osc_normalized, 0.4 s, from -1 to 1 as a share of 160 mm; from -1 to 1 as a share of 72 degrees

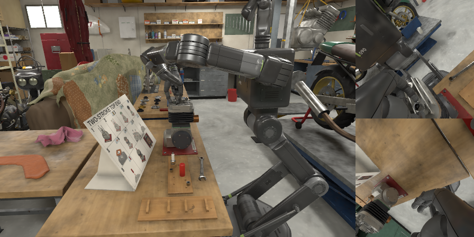R 412 -304 264, -26 97 0, 2 1 -100, 66, tips 15 6 124, 24 87 125, 6 88 126, -10 40 66, -21 39 59. L 409 72 253, 0 0 -100, 100 -9 0, 9, tips 15 -29 124, 15 -64 126, 7 -44 74, -10 -40 65, -22 -39 59. Base. Camera 364 1035 499, 3 -94 -33, -100 -3 -2

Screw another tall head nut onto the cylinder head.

[0.000, 0.001, 0.000, 0.000, 0.000, 0.000, -0.38, 0.000, 0.000, 0.000, 0.000, 0.000, 0.000, 0.000, 0.000, 0.000, 0.000, 0.000, 0.000, 0.000, 0.000, 0.000, -0.002, 0.005, -0.001, 0.002, -0.003, 0.654, 0.81, 0.000, 0.000, 0.000, 0.000, 0.000, 0.000, 0.000, 0.000, 0.000, 0.000, 0.000, 0.000, 0.000, 0.000, 0.000, 0.000, 0.000, 0.000]
